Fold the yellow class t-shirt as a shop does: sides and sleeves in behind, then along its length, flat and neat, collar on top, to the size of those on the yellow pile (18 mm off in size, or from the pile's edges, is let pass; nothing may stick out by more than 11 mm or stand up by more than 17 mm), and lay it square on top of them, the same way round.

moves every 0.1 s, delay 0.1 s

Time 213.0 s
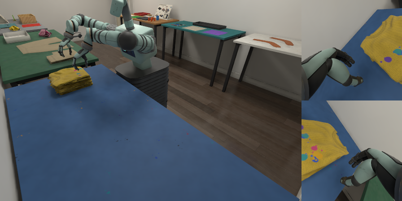C535 R347601542498600499435498424040t513513605i517566606m503565606e352557635 L393601486499600500578500563041t513487604i518434605m503434605e470552453

R510498506501511499500 L512498508
R509498506501509499500 L511498508
R508498505500508499500 L510498507
R507498504500507499500 L509499507
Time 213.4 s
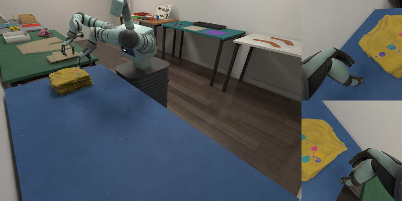C535 R351600545499600500424499435040t513513605i517566606m503565606e352554634 L398600489500600500578500562041t513487604i518434605m503434605e472550453

R504498502500504500500 L506499504500500500500
hold
hold
R500502494501500500500 L497502503
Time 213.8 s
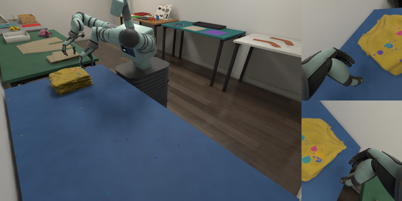C535 R352600545499600500422499438040t513513605i517566606m503565606e352553633 L399600490500600500578500563041t513487604i518434605m503434605e472550454

R498504487 L492504505
R495506483 L490506505
R495507481 L489508505
R495507480 L488508506
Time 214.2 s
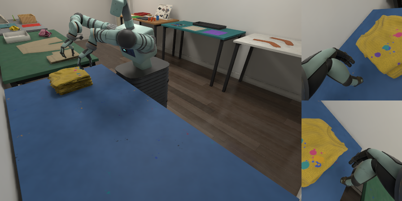C535 R349603538500600501422500438040t513513605i517566606m503565606e350555626 L394604492500600500578500563041t513487604i518434605m503434605e467552455

R495508479 L488508507
R495509479 L488509507
R495510479 L489511507
R495510480 L489511506
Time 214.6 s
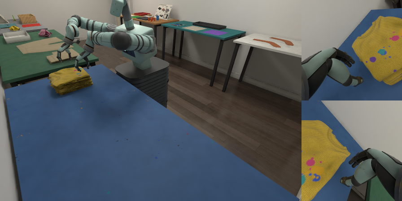C535 R346608529500600501422500438040t513513605i517566606m503565606e348558616 L389609495500600500578500563041t513487604i518434605m503434605e460555457

R496511482 L490511505
R497511486499500500500 L492511505
R498511489 L494511504
R499511493 L496511503
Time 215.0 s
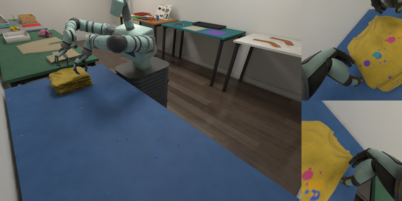C535 R344614522500600501422500438040t513513605i517566606m503565606e347562610 L384614497500600500578500563041t513487604i518434605m503434605e455558459

R500510496 L498511502
R501510497 L499510501
R500510498 L500509501
R500509499 L500509501
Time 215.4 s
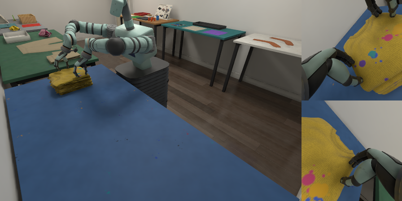C535 R344619520500600500422500438040t513513605i517566606m503565606e346565608 L383619497500600500578500563041t513487604i518434605m503434605e453562459

R501509499 L500508501
R501508499 L500507500
R501507500 L501507500
R501506500 L501506500
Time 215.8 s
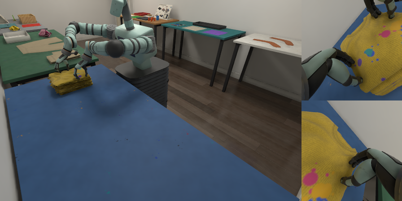C535 R344623520500600500422500438040t513513605i517566606m503565606e346568607 L383623497500600500578500563040t513487604i518434605m503435605e452564459

R501505500 L501504501
L501503500m500499500
hold
Ri501500500
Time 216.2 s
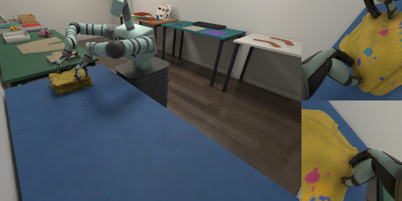C535 R344624519500600500422500438040t513513605i518566605m503565605e346569607 L383624498500600500578500563040t513487604i518434605m503435605e452565459

Rm500501499
Rt500500499 Lm500498501
hold
hold
hold
Ri500500499
Rt500500501m500500501
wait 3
Ri500500501 Lm500498500
hold
Rt500501500i500499501
Rm500501500
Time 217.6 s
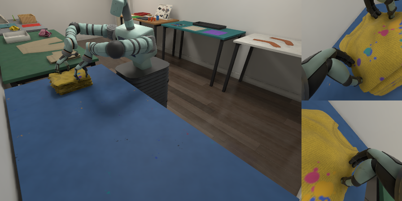C535 R344624519500600500422500438040t513513605i518565605m503566605e346569607 L383624497500600500578500563041t513487604i518434605m504434605e452565459

Li501499500m500498501
hold
Lt501499500
R500500500 L501500500
R500497500 L501497500m500498500
R501494500 L500494500i500500501
R501491501 L500491500
R501489501i500501500m500499500 L501489500
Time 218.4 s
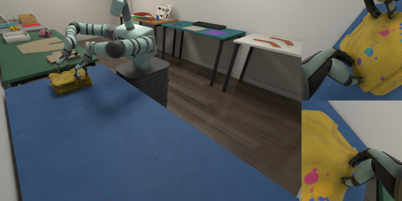C535 R344623519500600500422500438039t513513605i518565606m503566605e346567607 L383623497500600500578500563041t513487604i518434606m504433605e453564459

R501488501 L502489500t499500500i499500500m499500500
R500488500 L502489500m500501500
R500489500t500499500 L501490500
R499491501t500501500i500499500m500499500 L501491498t500499500i500501499m500503500
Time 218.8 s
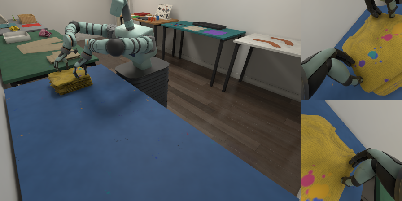C535 R343618519500600500422500438039t513513605i518566606m503565605e346565608 L383618497500600500578500562041t513487604i517434606m503433605e453561459

R497492501 L500492496500501500500m500502500
R495492501500499500500t500502500i500498500 L500492494i500502500m500501500
R491493502500498500500t500508499i500495499m500498499 L500493491500501500500t500494500i500504500m500501500
R487494503t500502500i500499500m500499500 L500494488500502500500t500498500i500501500m500502500
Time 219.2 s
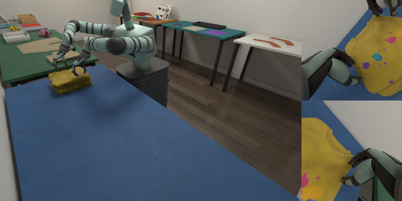C535 R341615520500600500423500437037t513514605i518564606m503565605e346564609 L382615495500600500579500562038t513486604i517436605m503435605e456560458

R484494503500499500500t500508499i500495500m500497500 L499495484t500495499i500503499m500503499
R483494503500498500500t500499500i500499500m500499500 L499495482500501501500t501489498i500507499m500506499
R482495504t500503500i500498500 L499495481t500499500i500501500m500501500
R481497504500499501500t500507499i500495499m500497500 L499496481499501500500t500494499i500504500m500502500
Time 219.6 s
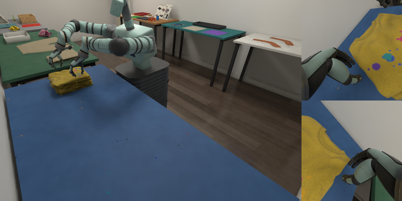C535 R333613521500600500424500435029t513520604i518560605m503562605e346565612 L382614487500600500580500560026t513478603i517441605m503439605e460561455

R482497504t500499500i500499500m500500501 L498497483t499505501i500498501m500500501
R484497504500499500500t500504500i500496500m500498500 L498498484500501500500t500501500
R485498503t500496501i500502501 L499498485t500504501i500499500m500501500
R490499502 L501498489500501500500
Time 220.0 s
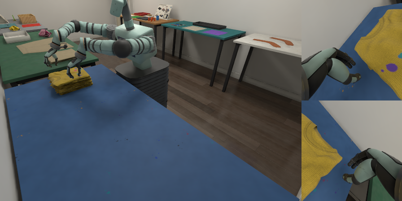C535 R325613523500600500425500434024t513522604i518558605m503561605e346566613 L380613480500600500581500559027t513479604i517440605m503439605e463563453

R497499502i500502500m500499500 L501499496
R500498501t500498500 L501499500
hold
hold
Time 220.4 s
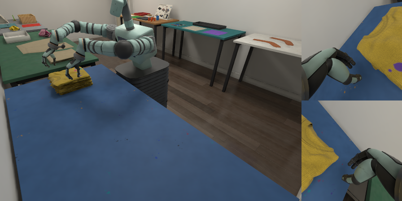C535 R323613523500600500425500434028t513519605i518559605m503560605e346566614 L380613478500600500581500558028t513481604i517441605m503440605e464563453

R501503500 L500503500500498500500
R500508499500502500500 L499508499500496500500
R499509498 L498509499500495500500
R500508498500502500500e500501494 L498509499500495500500
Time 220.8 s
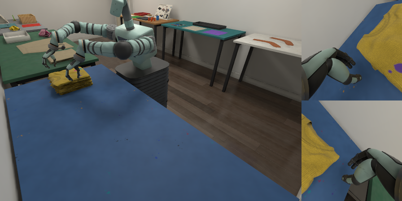C535 R322616523500600500424500435028t513519605i518559605m503560605e346567613 L379616477500600500578500562028t513481605i517441605m503440605e462564453

R501508498500503500500e500502493 L499508500500495501500
R501507498 L499507500500495501500
R502506498500502501500 L499506500500495500500
R502506498500503501500 L499506501500495500500
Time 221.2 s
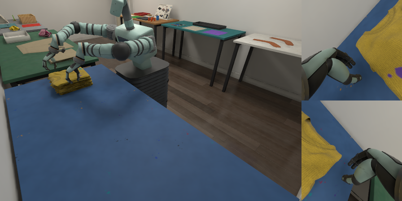C535 R323620522500600501422500438028t513519605i518559605m503560605e346568611 L378620477500600500573500568028t513481605i517441605m503440605e460566454

R502505498500502500500 L499505501500495500500
R502505498500502500500 L499505501500495500500
R502504498500502500500 L498504501500495500500
R502504498500502500500 L498504501500495500500
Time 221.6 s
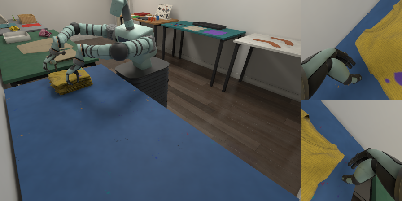C535 R323623520500600501419500441028t513519605i518559605m503560605e346569609 L377623477500600500568500574028t513481605i517441605m503440605e457567456

R503504497499502500500 L499504502500496500500
R504503497499502500500 L498503504500497500500
R505501497 L498501504500498500500
R505499497 L498500504
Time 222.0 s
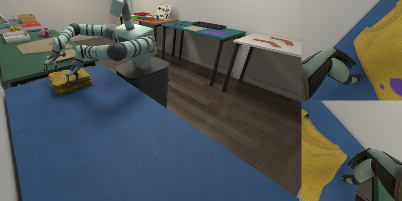C535 R324625519500600500418500443028t513519605i518559605m503560605e346571607 L376625478500600501564499577028t513481605i517441605m503440605e454567457

R504498496 L498499504499499500500
R504498496 L498499504
R504499497 L498499504
R505499497 L499498504
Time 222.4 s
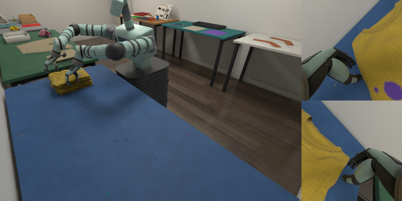C535 R325625517500600500418500443028t513519605i518559605m503560605e346571606 L375625480500600500563500577028t513481605i517441605m503440605e453567458

R505498496 L499498504
R504498496 L498498504
R504498497 L498498503
R504498497 L499498503
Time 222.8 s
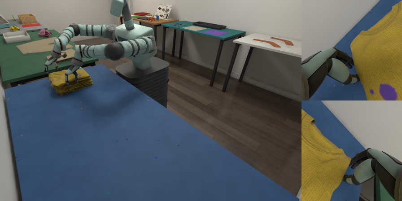C535 R327625515500600500418500443028t513519605i518559605m503560605e346571604 L373625481500600500563500577028t513481605i517441605m503440605e451567460

R504499498
L501499501
hold
hold
R500498502 L502498499
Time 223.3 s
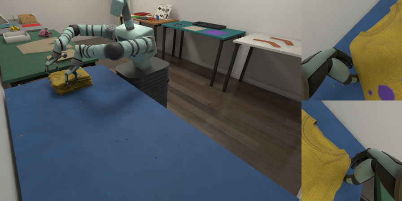C535 R327625515500600500418500443028t513519605i518560605m503560605e346571603 L373625482500600500563500577028t513481605i517441605m503440605e450567460

R498498503 L503498498500501500500
R498497504 L504498497
R499497504 L505497497500501501500
R499497505 L505497497
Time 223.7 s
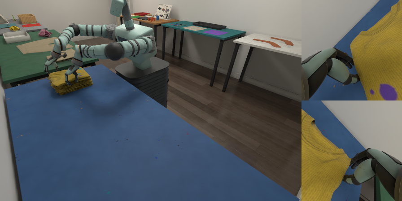C535 R326625516500600500418500443028t513519605i518560605m503560605e346571604 L374625481500600500564500577028t513481605i517441605m503440605e451567459

R498496505 L505497497500501500500
R498496505501499500500 L505496497
R499495505t500497500i500503500m500503500 L505495497500502500500t500503500i500497500m500497500
R501493506500499500500 L506494497
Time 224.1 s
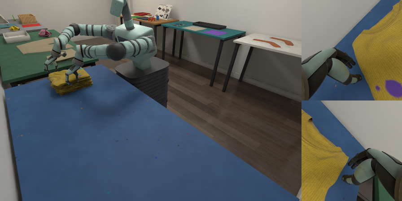C535 R325624518500600500418500442028t513519605i518560605m503560605e346570606 L375624479500600500565500576028t513481605i517441605m503440605e454567458

R503491507m500502500 L508492498500502500500
R506488510t500495500i500505500m500505500 L510487501500503500500t500505500i500495500m500495500
R510484513t500498500i500502500m500502500 L512483503500503500500t500503500i500497500m500498500
R513480516500499500500t500493500i500507500m500507500 L514480504500503500500t500507500i500493500m500493500
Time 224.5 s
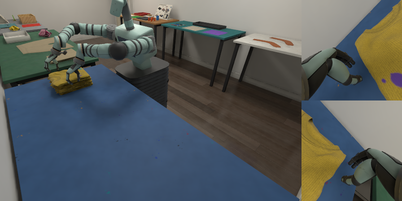C535 R327620522500600500419500442036t512515605i518564605m503564605e346567611 L379620479500600500568500573037t513485605i518436605m503436605e459564455

R515478516t500498500i500502500m500501500 L515479505500503500500t500502500i500498500m500498500
R516478517t500493500i500507500m500506500 L515479507500503500500t500507500i500493500m500493500
R517480516t500498500i500501500m500501500 L514479507500503500500t500502500i500498500m500498500
R517482515500499500500t500493500i500506500m500507500 L513481507500502499500t500507500i500493500m500493500
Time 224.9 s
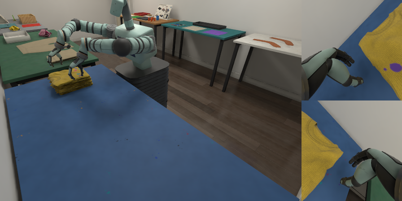C535 R333611529500600500419500441046t512510605i518569605m503568605e347562619 L385611481499600500572501570047t512490605i518431605m503431605e464558454

R516483515t500498500i500501500m500502500 L513483507500502499500t500502500i500499500m500499500
R516483515501499500500t501493500i500507500m500507500 L513484507501503500500t500507500i500494500m500494500
R517484514t501498500i500502500m500502500 L512484508t500502500i500498500m500498500
R517484513500499499500t500493500i500507500m500507500 L512485507500502500500t500507500i500493500m500493500
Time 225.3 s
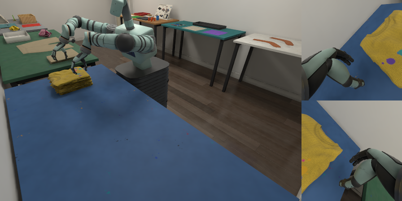C535 R340604535499600500420500440056t512505605i518574606m503574605e349557625 L390604484499600500574500567057t512495605i518426605m503426605e468554454

R516486514500499499500t500497500i500503500m500503500 L511486507500502499500t500502500i500498500m500498500
R515487513t500492500i500508500m500508500 L511487507500502499500t500507500i500493500m500493500
R514488512501499500500t500497500i500503500m500503500 L510488507500502500500t500503500i500498500m500497500
R514488511t500492500i500507500m500508500 L510489507500502500500t500508500i500492500m500492500
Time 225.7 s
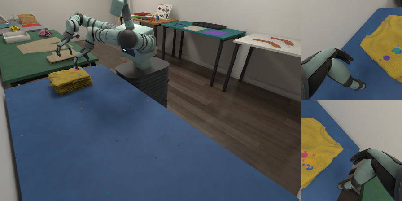C535 R347599541500600500421500439068t513499605i518580606m503580605e351554630 L395599487500600500576500565068t512501605i518420605m503420605e471550454

R514489511500499500500t500496500i500503500m500504500 L509489506t500503500i500497500m500497500
R512490509t500493499i500507499m500508500 L508490506500501500500t501507499i500494499m500493500
R510492508t500495499 L507492506t501505499i500496499m500494500
R506495505 L505495503500501500500
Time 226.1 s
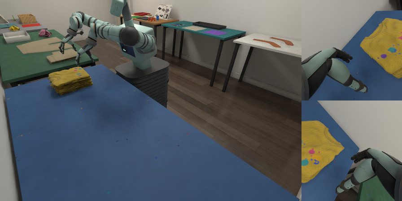C535 R352595545500600500422499438080t513492604i518587605m503587606e353552634 L398595490500600500578500563081t513507604i518414605m503414605e473547454

hold
hold
hold
hold
